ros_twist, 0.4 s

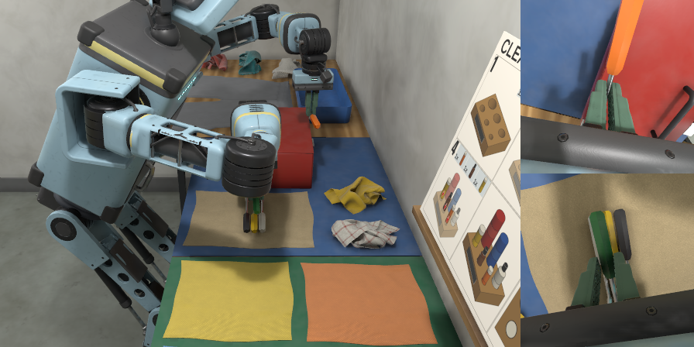R 358 -94 81, 6 -21 -98, -98 -18 -2, 18. L 476 221 189, -1 0 -100, -97 -25 1, 5. Base. Camera 529 -1213 769, -12 87 -48, 99 14 0

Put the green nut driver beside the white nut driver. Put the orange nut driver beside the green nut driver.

right_twist: {linear: {x: -0.016, y: -0.002, z: -0.053}, angular: {x: -0.01, y: 0.02, z: -0.05}}
right_gripper: {position: 0.000}
left_twist: {linear: {x: -0.017, y: -0.018, z: 0.000}, angular: {x: -0.01, y: -0.01, z: -0.28}}
left_gripper: {position: 0.000}
cmd_vel: {linear: {x: 0.000, y: 0.000}, angular: {z: 0.000}}
